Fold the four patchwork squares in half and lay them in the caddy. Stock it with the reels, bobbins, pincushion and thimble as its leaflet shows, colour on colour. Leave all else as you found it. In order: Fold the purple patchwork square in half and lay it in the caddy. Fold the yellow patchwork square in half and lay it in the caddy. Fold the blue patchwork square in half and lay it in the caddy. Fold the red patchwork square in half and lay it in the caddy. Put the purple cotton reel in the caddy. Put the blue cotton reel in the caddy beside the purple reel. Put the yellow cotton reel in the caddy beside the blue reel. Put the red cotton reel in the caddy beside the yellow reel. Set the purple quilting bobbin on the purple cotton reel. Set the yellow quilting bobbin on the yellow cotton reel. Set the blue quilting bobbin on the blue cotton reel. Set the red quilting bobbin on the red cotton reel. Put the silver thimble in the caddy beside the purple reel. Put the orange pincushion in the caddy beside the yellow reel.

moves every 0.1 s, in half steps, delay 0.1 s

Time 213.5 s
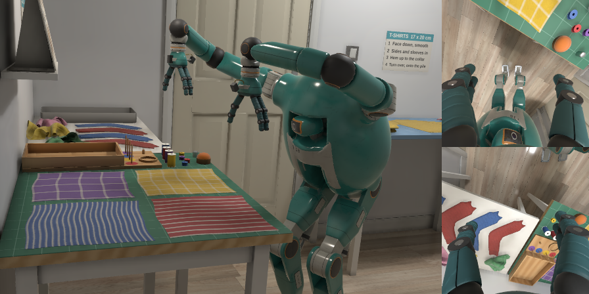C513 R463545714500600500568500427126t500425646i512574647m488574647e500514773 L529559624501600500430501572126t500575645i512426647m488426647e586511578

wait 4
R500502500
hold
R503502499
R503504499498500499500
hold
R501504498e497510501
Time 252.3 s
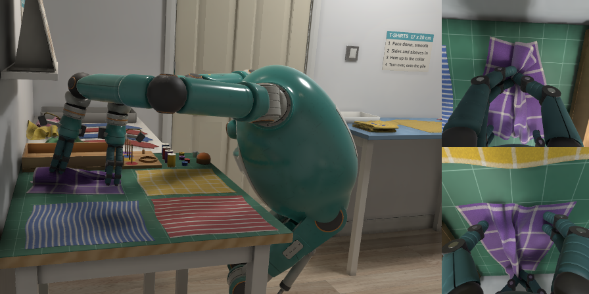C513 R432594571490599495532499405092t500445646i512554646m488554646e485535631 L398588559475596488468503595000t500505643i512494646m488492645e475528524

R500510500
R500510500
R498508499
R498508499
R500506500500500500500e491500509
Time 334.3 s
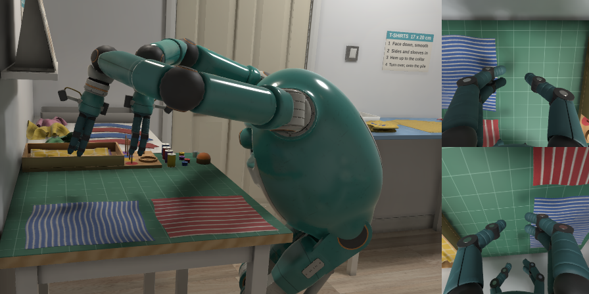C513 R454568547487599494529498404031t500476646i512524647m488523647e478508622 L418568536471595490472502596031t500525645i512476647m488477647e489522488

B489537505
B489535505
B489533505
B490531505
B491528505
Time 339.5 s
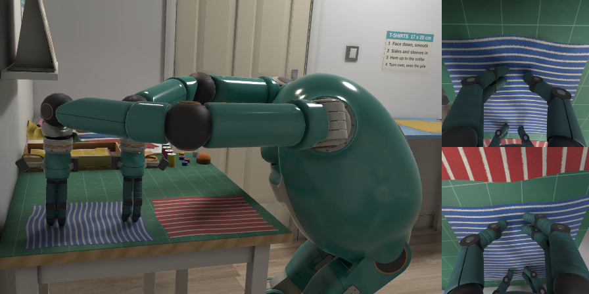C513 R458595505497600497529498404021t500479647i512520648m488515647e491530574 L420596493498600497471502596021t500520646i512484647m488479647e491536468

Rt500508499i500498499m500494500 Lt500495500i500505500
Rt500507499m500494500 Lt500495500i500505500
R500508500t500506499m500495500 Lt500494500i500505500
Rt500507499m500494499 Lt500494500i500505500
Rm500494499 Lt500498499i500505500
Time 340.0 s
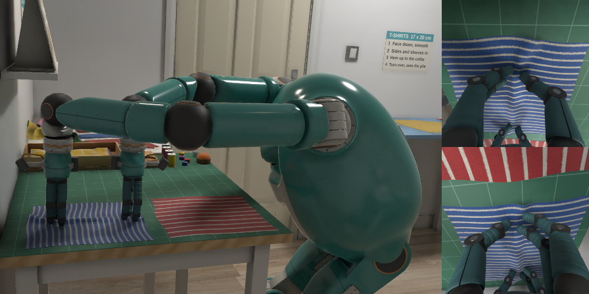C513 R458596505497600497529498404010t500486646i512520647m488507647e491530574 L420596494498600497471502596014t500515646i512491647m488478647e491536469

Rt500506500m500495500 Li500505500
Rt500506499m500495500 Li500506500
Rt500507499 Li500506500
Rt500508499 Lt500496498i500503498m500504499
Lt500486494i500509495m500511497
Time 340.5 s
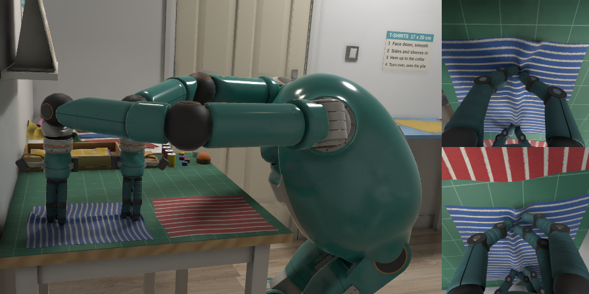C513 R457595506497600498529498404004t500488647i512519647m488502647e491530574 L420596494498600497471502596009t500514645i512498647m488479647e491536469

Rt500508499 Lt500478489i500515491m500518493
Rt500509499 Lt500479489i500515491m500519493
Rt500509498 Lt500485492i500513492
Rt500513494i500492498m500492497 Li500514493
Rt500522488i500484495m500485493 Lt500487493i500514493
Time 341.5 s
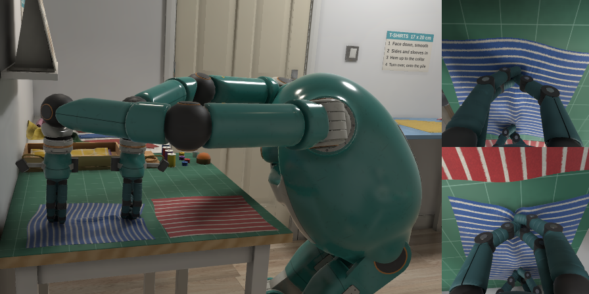C513 R458596505497600497529498404000t500502643i512506643m488497645e491530574 L420596494498600497471502596000t500503644i512500647m488492646e491536468

Lt500498501m500504501
Lm500505500
Lm500505500
Li500502499
Lt500490495i500509495m500509496
Lt500481489i500516491m500516492
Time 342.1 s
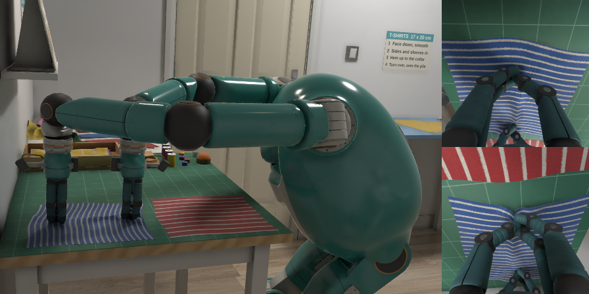C513 R458596505497600497529498404000t500502643i512506643m488497645e491530574 L420596493498600497471502596000t500502645i512499647m488494647e491536468

R500500500 L500500500t500477485i500520488m500521489
Lm500520489
L497500501
hold
hold
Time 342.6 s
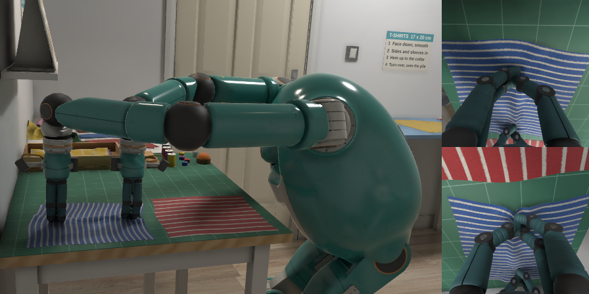C513 R458596505497600497529498404000t500502643i512506643m488497645e491530574 L420596493498600497471502596000t500498644i512501646m488497646e491536469

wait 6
L500494500t500485489i500514491m500514492
L500488500t500505498i500495498m500496498
L500488500t500528502i500476501m500476501
L500494500t500532503i500471501m500469501
Li500476502
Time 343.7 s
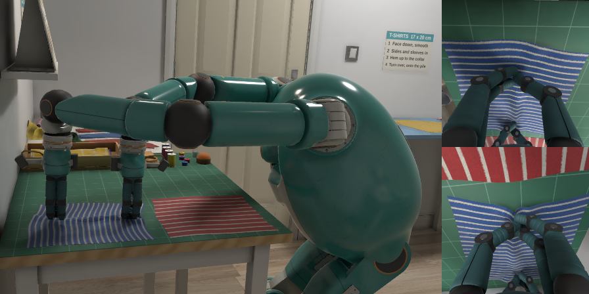C513 R458596505497600497529498404000t500502643i512506643m488497645e491530574 L420594493498600497471502596020t500519645i512484646m488479647e491535468

Lt500517500i500481500
Lt500509500i500489500
hold
hold
hold
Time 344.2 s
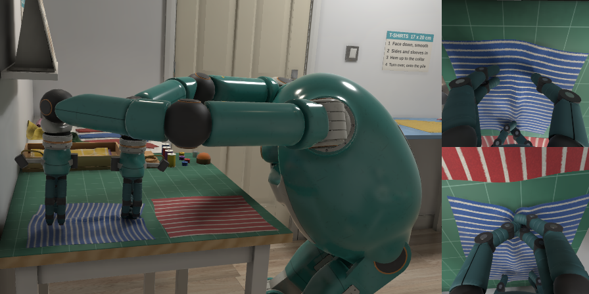C513 R458596505497600497529498404000t500502643i512506643m488497645e491530574 L420594493498600497471502596054t500536646i512465647m488465647e491535468

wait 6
L500502500
hold
L500502500
hold
hold
hold
L502506501
L501510503
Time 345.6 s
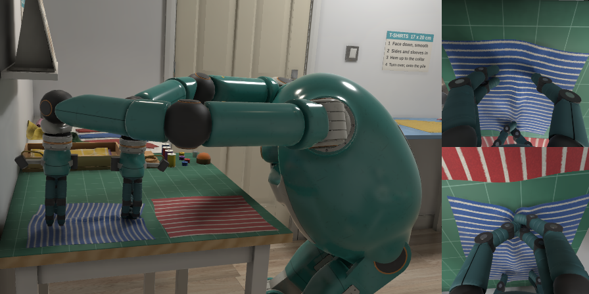C513 R458596505497600497529498404000t500502643i512506643m488497645e491530574 L420594493498600497471502596054t500536646i512465647m488465647e491536468

L501510503
L501508503
L502506501
L500504500
hold
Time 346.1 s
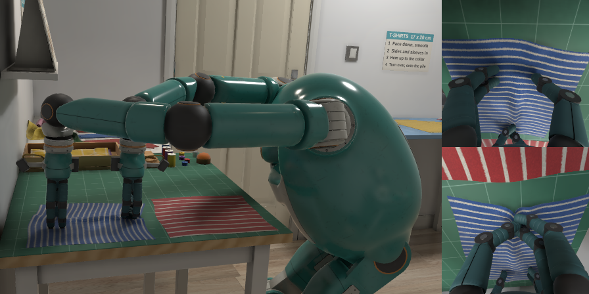C513 R458596505497600497529498404000t500502643i512506643m488497645e491530574 L420596494498600497471502596054t500536646i512465647m488465647e491536468

hold
Lt500495500i500505500m500505500
hold
Lt500495500i500505500
Lt500494500i500505500m500505500
Li500505500m500505500
Lt500494500i500505500m500505500
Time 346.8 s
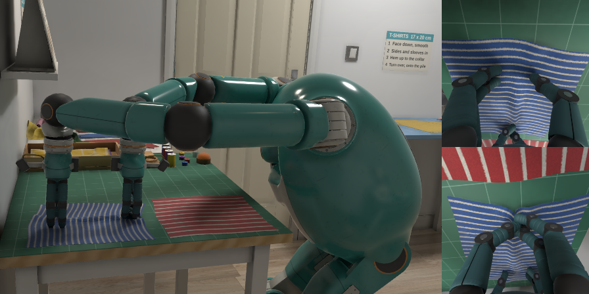C513 R458596505497600497529498404000t500502643i512506643m488497645e491530574 L420596494498600497471502596046t500532646i512471647m488467647e491536468

Lt500494500i500505500m500505500
Rm500485491 Lt500494500i500505500m500505500
Lt500493499i500505500m500505500
Lt500493499i500505500m500506500
Lt500493499i500505500
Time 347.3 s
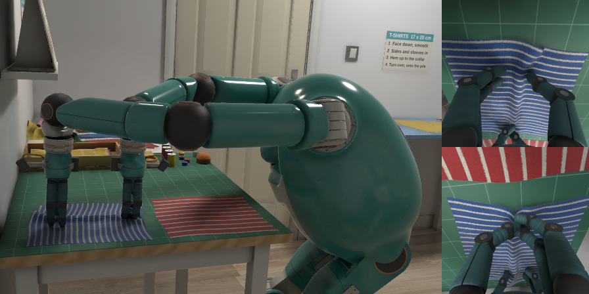C513 R458596505497600497529498404000t500502643i512506643m488497645e491530574 L420596494498600497471502596033t500525646i512479647m488472647e491536468

Lt500495500i500505500m500506500
Lt500495500i500505500m500506500
Lt500495500i500505500
Lt500495500i500505500m500501499
Lt500495500i500505500
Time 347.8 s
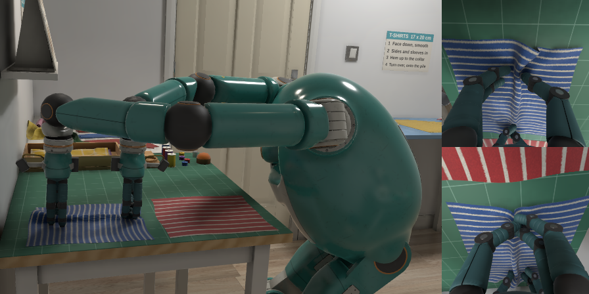C513 R458596505497600497529498404000t500502643i512506643m488497645e491530574 L420596493498600497471503596020t500517645i512486647m488474647e491536468

Lt500495500i500505500
Lt500495500i500505500m500501500
Lt500495500i500506500
Lt500494500i500506500
Lt500494500i500506500
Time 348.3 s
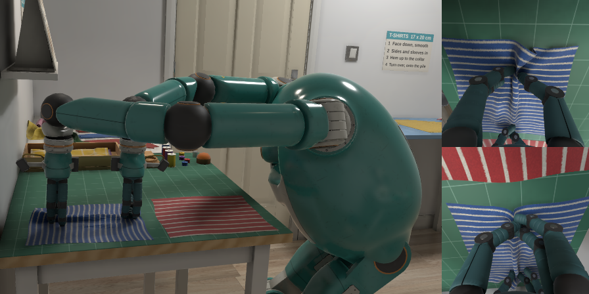C513 R458596505497600497529498404000t500502643i512506643m488497645e491530574 L420596494498600497471502596011t500512646i512493647m488473647e491536469

Lt500493500i500506500
R498502499 Lt500493499
Lt500491499i500504499
Lt500487494i500510495m500508498
Lt500478488i500518491m500516496
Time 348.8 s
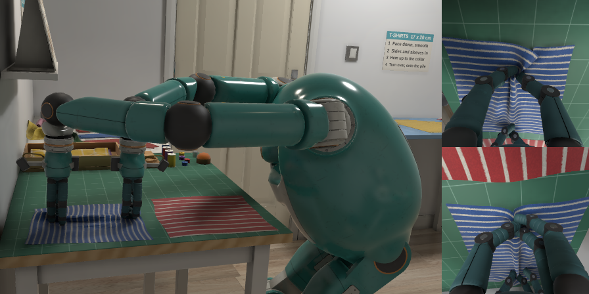C513 R458596505497600497529498404000t500502643i512506643m488496645e491530574 L420595495498600498471501596006t500508648i512496648m488474647e491536468

Lt500471482i500524487m500521493
Li500524487
Lm500509497
hold
hold
hold
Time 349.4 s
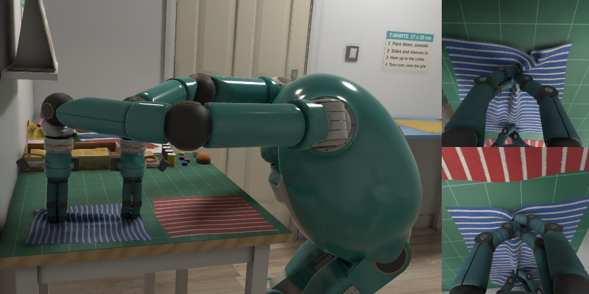C513 R458596505497600497529498404000t500502643i512506643m488496645e491530574 L420596494498600497471502596000t500505646i512495648m488490643e491536468

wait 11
L501504498
hold
hold
hold
hold
hold
hold
R500498500t500513491i500494497m500490493 L499502497t500478486i500520489m500504498
R500496500t500492500i500509502m500510501 L499500497t500500496i500499497m500492502
R500496500t500471503i500526503m500527502 L501498498t500524500i500479499m500478504
R501496498t500466504i500524504m500540503 L501496498t500530501i500474500m500473504
R502494496i500524502 L501494498t500529501i500475500m500479502
R502494496t500480500 L500494496t500517499i500481499m500489500
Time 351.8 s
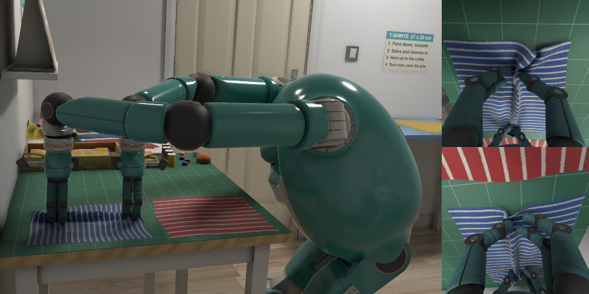C513 R458595505497600497529498404033t500475646i512527647m488524647e491530574 L420595494498600497471502596038t500527646i512476647m488469647e491536468

R500496496t500488499 L500496496t500508499
R501498494t500493500 L503498495i500494500m500499500
R501498494t500498500m500501499 L503498495
R503498495 L501498494
R503500495 L502500496
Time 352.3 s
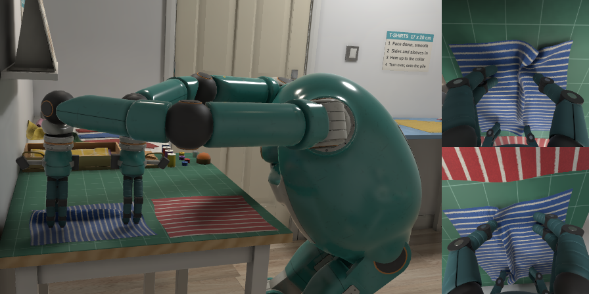C513 R458594503498600497529498404060t500461646i512538647m488537647e493530572 L421594492498600497471502596060t500539645i512462647m488462647e492535467

R501500494 L502500496
R501500494 L501500494
R502500496 L501500494
R503500495 L503500495
R501500494 L503500495
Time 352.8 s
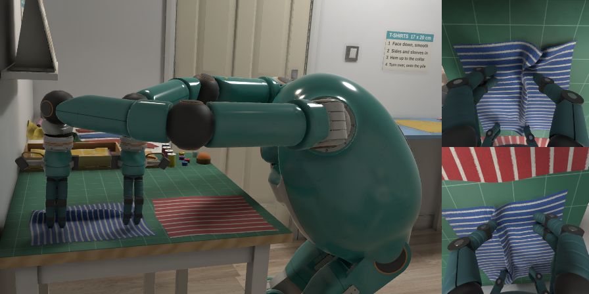C513 R459594502498600497529498404059t500461646i512538647m488538646e494531570 L421594491498600497471502596060t500539645i512462647m488462647e493535466

R503500495 L503500495
R502500496 L501500494
R500500496 L500500496
R501500494 L502502496
L502502496
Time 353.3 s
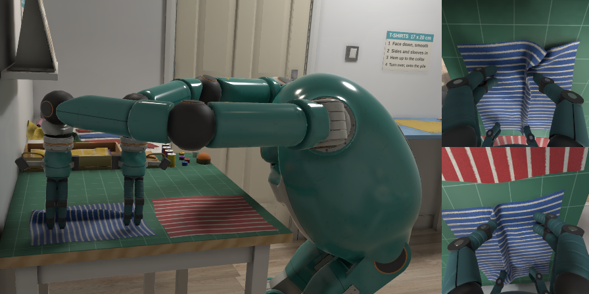C513 R459594501498600497529498404059t500461646i512538647m488538646e496531568 L422594489498600497471502596060t500539645i512462647m488462647e493535465

R501500498 L500500496
R500502500
L500502500
hold
hold
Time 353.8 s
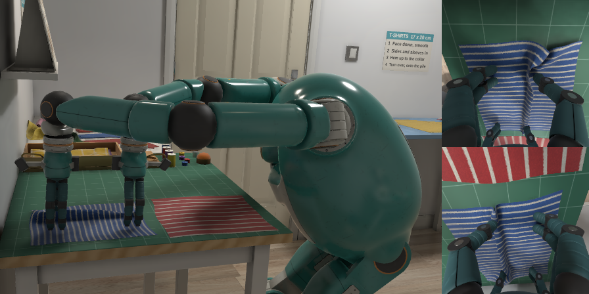C513 R459594500497600497529498404059t500461646i512538647m488538646e496532568 L422594489498600497471502596060t500539645i512462647m488462647e493535465

hold
R498494499
R498488499
R500482500
R500482504
R497484510
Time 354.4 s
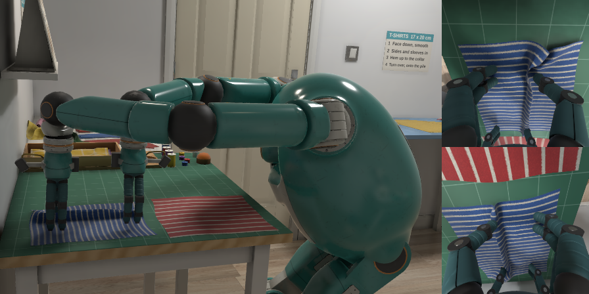C513 R459591500497600497529498404059t500461646i512538647m488538646e496530568 L422594489498600497471502596060t500539645i512462647m488462647e493535465

R494490515
R495498518
R494504520
R495512513
R496518507
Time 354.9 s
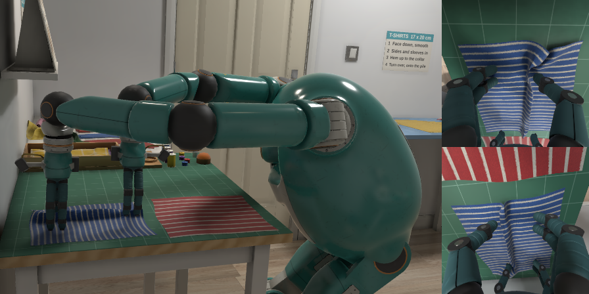C513 R458590504497600497529498404059t500461646i512538647m488538646e491528574 L422594489498600497471502596060t500539645i512462647m488462647e493535465

R499518502
R500514500
R500508500
hold
hold
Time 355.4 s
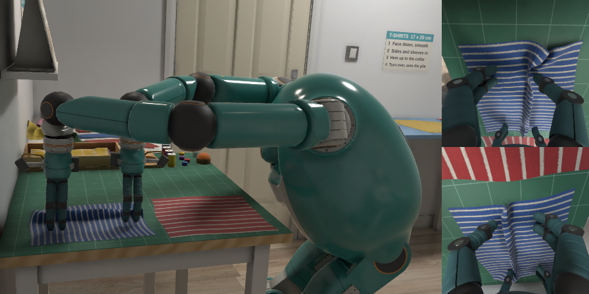C513 R457594505497600497529498404059t500461646i512538647m488538646e491530574 L422594489498600497471502596060t500539645i512462647m488462647e493535465

R500506500 L500504500
R500512500 L500508500
R501512498 L500510500
R500508500 L500508500
R500506500
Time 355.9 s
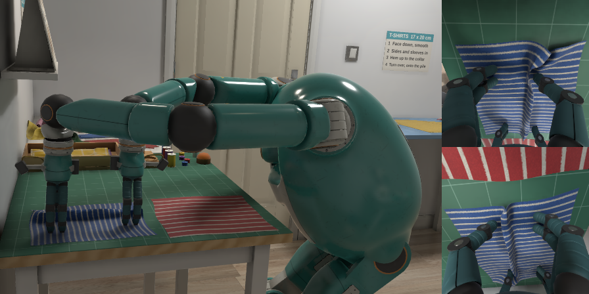C513 R457596505497600497529498404060t500461645i512538647m488538646e491531574 L422596489498600497471502596060t500539645i512462647m488462647e493536465

L500504500
hold
hold
R499506502t500505500i500495500m500495500 L498504504t500492500i500508500m500508500
R497506505 L499504506t500496500i500503500m500503500
R499506506 L498504508t500486497i500511498m500512498
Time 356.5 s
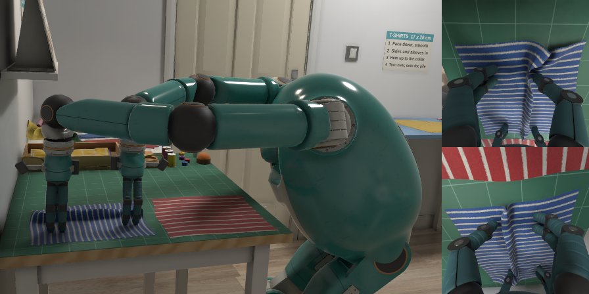C513 R457596505497600497529498404055t500463645i512537647m488535646e490531575 L422596489498600497471503596054t500535645i512466647m488462647e493536465

R497506505t500504500m500497500 L497504510t500477494i500518496m500522496
R498506504t500514497i500489498m500490498 L497502510t500475492i500520495m500525495
Rt500522495i500482497m500484497 L496502507t500480493i500518495m500522495
R500506500t500519495 L497500505t500489498i500511498m500513498
Rt500509498m500492499 L497500505t500500503i500503501m500504501
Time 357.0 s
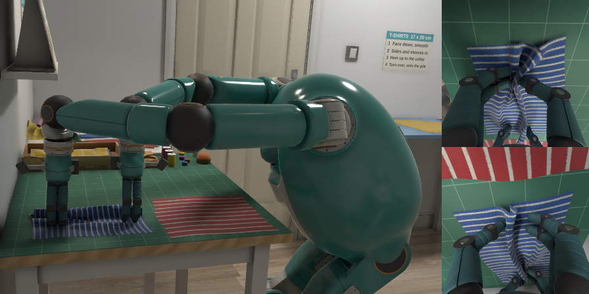C513 R457596506497600497529498404028t500479642i512526645m488522644e490531576 L421596491498600497471502596004t500508637i512487642m488487642e492537466

Rt500501502i500494500m500497501 Lt500504505i500499503m500499503
Rt500497503i500497501 L499500502t500505504m500498502
Ri500498501m500501501 Lt500504503i500498502m500498502
Rt500497502m500501501 Lt500503503m500498502
Ri500499501 Lt500503502i500498502m500498502
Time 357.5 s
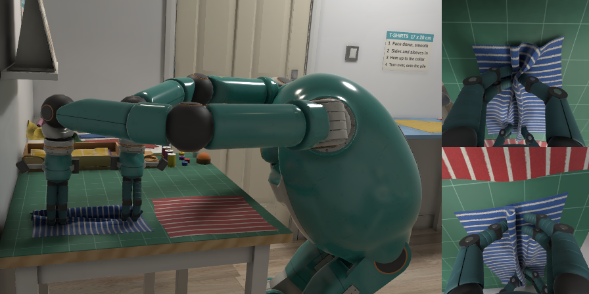C513 R457596506498600496529497404021t500482644i512521646m488519646e489531576 L421596492498600497471502596010t500513644i512486646m488487645e492537467

Rt500498501m500501501
Li500500501
hold
Rt500497501 Lt500501501
Rt500503499i500495499m500496499 Lt500503501i500497500m500496501
R498502504t500512496i500489497m500490497 Lt500513502i500488501m500487502
R497500505t500520491i500482494m500483494e500488504 L499502497t500522501i500478501m500477501
Rt500519491i500482494m500484494e500492500 L501502498t500525500i500477500m500475500
R499498502t500513494i500487496m500487496 L502504496t500522500m500478500
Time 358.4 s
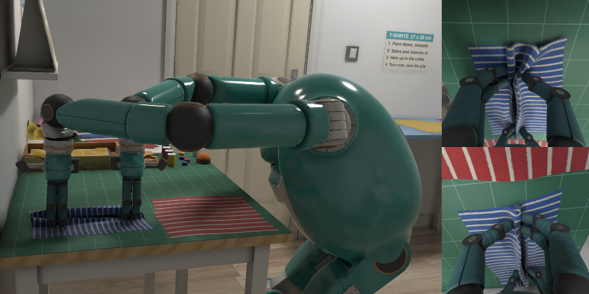C513 R457596507497600497529498404000t500494639i512510643m488508643e489529576 L421596491498600497471502596037t500528646i512472647m488474647e492536467

R501498503t500511496i500489497m500489496 Lt500516499m500483499
Rm500489496 L500502496t500511499i500495500m500487500
R499500502t500512494i500488495m500488495 L500502496t500506499i500498500m500490500
Rt500513494i500487495m500486495 L502502496t500502500i500501500m500497500
Rm500486494 L502502496t500492500i500505499m500507500
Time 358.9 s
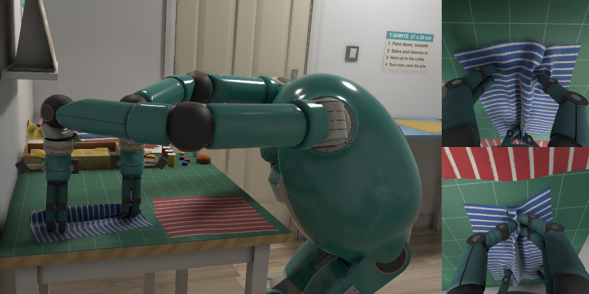C513 R457595507497600497529498404000t500495640i512508644m488508644e489529577 L421596491498600497471502596073t500548645i512460646m488455646e493536466

Rt500514493i500487494 L501502494t500483500i500510499m500514500
Ri500486493m500485493 Lt500477498i500514498m500518499
Rt500515492 L501502498t500483498
L501502498i500508500m500512499
Lt500497501i500505501m500509500
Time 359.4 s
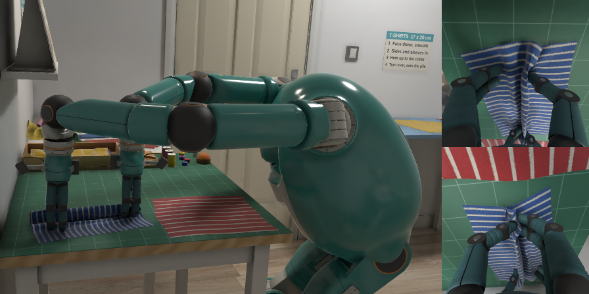C513 R457596507497600497529498404000t500495641i512508645m488507645e489529577 L422596489498600497471503596037t500526643i512474645m488469645e493536465

L500500500t500500501m500506500
Lt500501501
Lt500501501
Lm500502501
Lt500502501
Li500500501
hold
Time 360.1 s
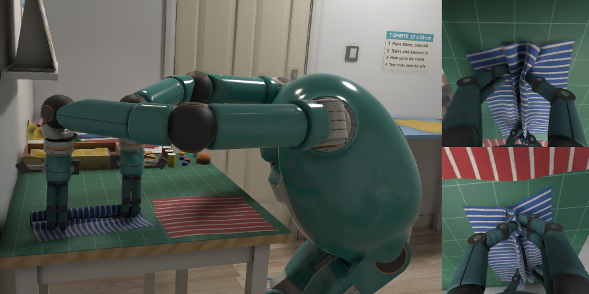C513 R457596507497600497529498404000t500495641i512508645m488507645e489529577 L422596489498600497471502596032t500526645i512478647m488475646e493536465

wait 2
R500502500
R500504500t500504498i500496498m500495498 L499500502t500507501i500493501m500494501
Rt500480504i500518502m500518502 Lt500521502i500478502m500480502
Rt500466505i500533502m500533502 Lt500530500i500467500m500469500
Rt500461504i500532503 Lt500526499i500469498m500469499
R499502497t500471501i500530500m500527500 L499504497i500476497m500474497
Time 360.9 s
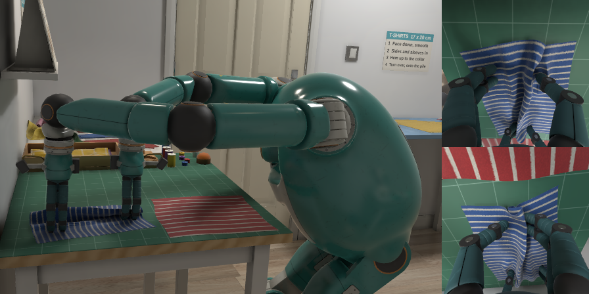C513 R457596507497600497529497404046t500469646i512532647m488532647e489529577 L422596490498600497471502596086t500553646i512450648m488450648e493536465

Rt500477499i500521498m500515499 L498502499i500491499m500482497
Rt500483499i500517498m500507500 Li500499500m500494499
Rt500487499i500504500m500502500 Lm500503500
Rt500492499i500496501 L499500502t500502500m500506501
Rt500504500i500495501m500498500 Lm500505501
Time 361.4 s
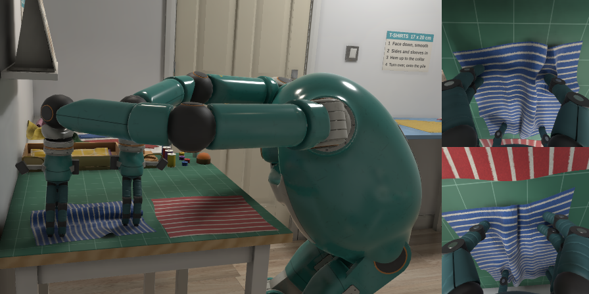C513 R457596507497600497529498404085t500446645i512551646m488546647e489530577 L422596490498600497471502596101t500559645i512441647m488439646e493536465

Rt500513501i500493501m500494500
Rt500518500i500490500m500490499
Rt500517500i500489500m500490499
hold
Rt500509500i500493500m500494500 Lt500499500
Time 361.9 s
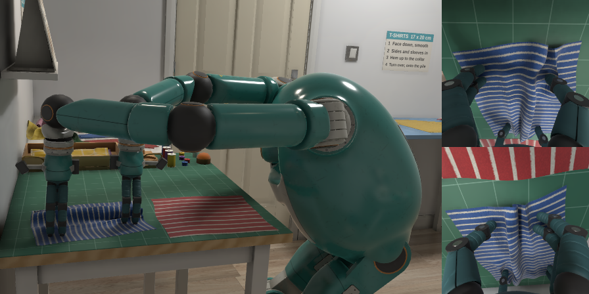C513 R456596507497600497529498404059t500462645i512541647m488536646e489529577 L422596490498600497471502596101t500560645i512442647m488442647e493536465

Ri500494500
Rt500504500
hold
hold
Rt500502500
hold
Rt500501500i500498500
hold
Ri500499500
hold
Rm500501501
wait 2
R502504496t500497501i500502501m500503501 L499500497t500509500i500492500m500492500
R503504495t500483504i500516503m500518503 L501502494t500515500i500485500m500485500
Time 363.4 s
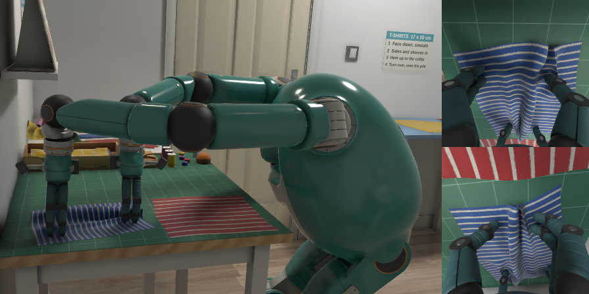C513 R456596507497600497529498404054t500464645i512537647m488533647e489529577 L422596490498600497471502596101t500560645i512441647m488441647e493536465

R504504493t500470502i500531501m500535501 L502502492i500487500m500487500
R503506495t500466500i500534499m500536499 L501500494t500508500i500492500m500492500
R500510500t500466496i500523497m500524497 L502502496t500505500m500498500
R497508501t500474493 L502502496t500503499
R498508499t500478491i500503499 L500500496
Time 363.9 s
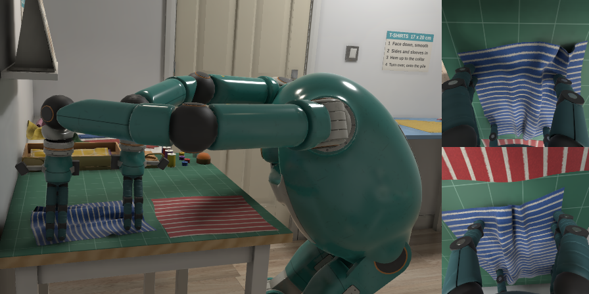C513 R457596506497600498529499404126t500428647i512573647m488573647e491530575 L422596488498600497471502596126t500576645i512425647m488426647e494536464

Rt500485492m500501499 L501500494
R500500496t500494496 L501500494
R501500494t500505503 L503500495t500499501
R503500495t500509505 L504500493
R502500496 L502500492
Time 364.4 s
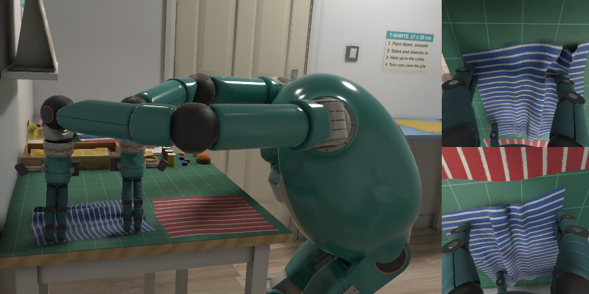C513 R458596505498600497529498404126t500420643i512574647m488574647e491531574 L423596486498600497471502596126t500576645i512426647m488426647e495536463

R500500496t500505503
R501500494t500505502 Lt500499500
Rt500505502
R503502495t500505502
hold
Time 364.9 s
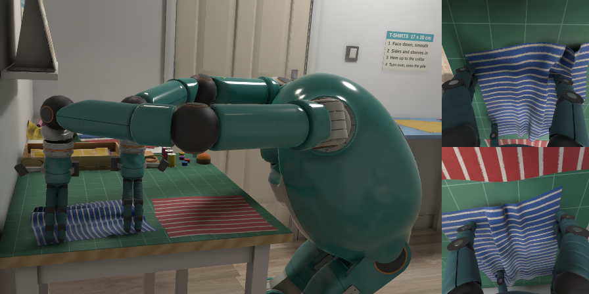C513 R458596504497600497529498404126t500424645i512574647m488574647e492531573 L423596486498600497471502596126t500575645i512426647m488426647e495536463

R501502494t500504502
R501502494
R501502494
Rt500505502
R503502495
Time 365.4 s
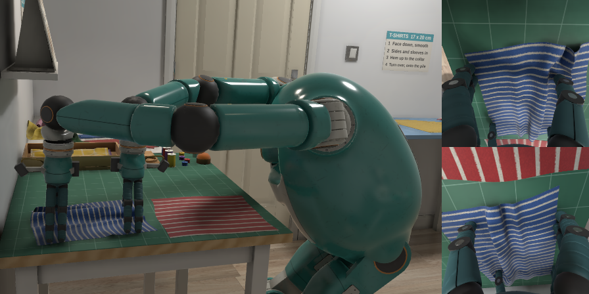C513 R458596503497600497529498404126t500424645i512574647m488574647e494531571 L423596486498600497471502596126t500575645i512426647m488426647e495536463

R503502495t500505502
R501502494t500505502
hold
Rt500506502
Rt500506501
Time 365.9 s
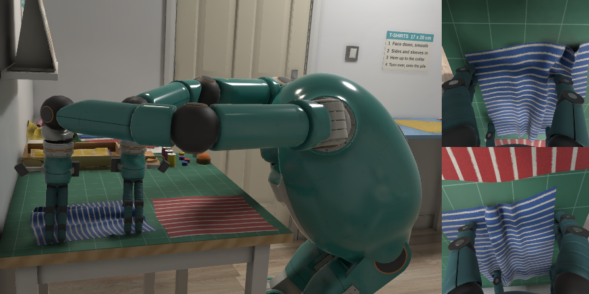C513 R458596502497600497529498404126t500426646i512574647m488574647e495532570 L423596486498600497471502596126t500575645i512426647m488426647e495536463

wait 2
Rt500503501
R501500498 L500500500t500499501
R499492497496500500500t500502502 L499492502497500501500
R499484497494500499500 L500480504495500502500
R494478508492500498500t500500501 L499474511492500503500
R493476519492500498500t500498499 L498472517489500503500
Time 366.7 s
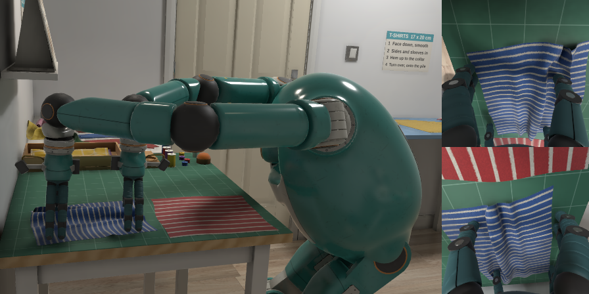C513 R458594502498600494529495404126t500428647i512574647m488574647e492530573 L423593486497600495471504596126t500575646i512426647m488426647e494534463

R487478534490500497500t500497499 L499476529487500502500t500501499
R486486544489500499500e457474574 L496482538488500505500
R486498544491500500500t500498499 L495498540490502506500
R490506537494500499500 L496510534492502507500
R495514522 L499520520
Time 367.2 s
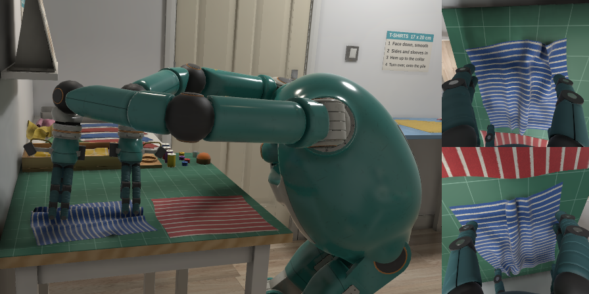C513 R455590511499599486529487405126t500425646i512574647m488574647e482525590 L422589495493598484472513595126t500575645i512426647m488426647e491532468

R497520510 L499524511499500502500
R498518504 L500522504
R499514502 L500516500
R500508500
L500504500
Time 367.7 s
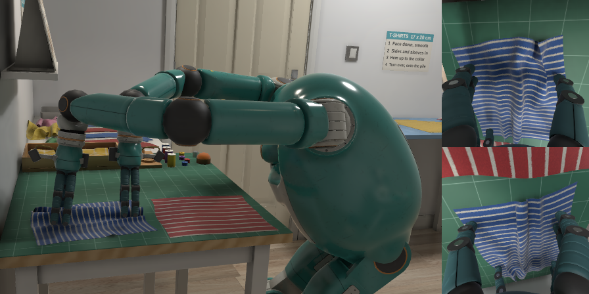C513 R454594513499599485529486405126t500425645i512574647m488574647e481527592 L421594497491598483471514595126t500576645i512426647m488426647e491534469

R497506505 L497504505
R497506510 L496502512t500499501
R494506515 L494502515
R493506517 L494504520t500501500
R492506520 L493504521
